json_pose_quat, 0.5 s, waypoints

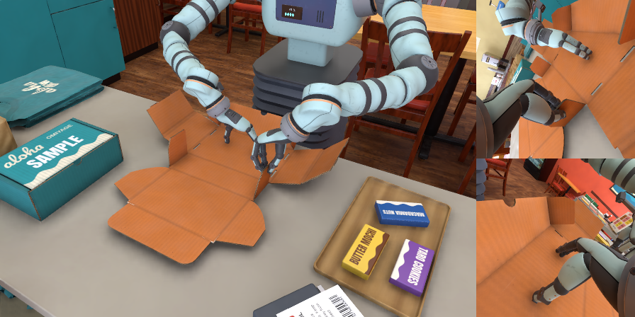R 478 -4 814, -12 3 -99, -1 100 3, 81, tips 13 -6 103, 18 89 104, 3 90 105. L 599 125 867, 19 2 -98, -1 100 2, 0, tips 13 -32 104, 18 -43 105, 4 -44 104. Base. Camera 1192 371 1373, -70 -38 -60, -48 87 1
{"right": {"position": [0.478, -0.004, 0.814], "rotation": [0.058, 0.006, -0.998, -0.014], "gripper": 0.081, "thumb": [0.013, -0.006, 0.103], "index": [0.018, 0.089, 0.104], "middle": [0.003, 0.090, 0.105]}, "left": {"position": [0.599, 0.125, 0.867], "rotation": [0.098, -0.002, 0.995, 0.012], "gripper": 0.000, "thumb": [0.013, -0.032, 0.104], "index": [0.018, -0.043, 0.105], "middle": [0.004, -0.044, 0.104]}, "base": [0.000, 0.000, 0.000]}

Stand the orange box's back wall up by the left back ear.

{"right": {"position": [0.477, -0.007, 0.804], "rotation": [0.064, 0.008, -0.998, 0.002], "gripper": 0.080, "middle": [0.004, 0.084, 0.107]}, "left": {"position": [0.560, 0.125, 0.870], "rotation": [0.153, -0.007, 0.988, 0.033], "thumb": [0.016, -0.055, 0.093], "index": [0.016, -0.026, 0.097], "middle": [0.004, -0.039, 0.101]}}
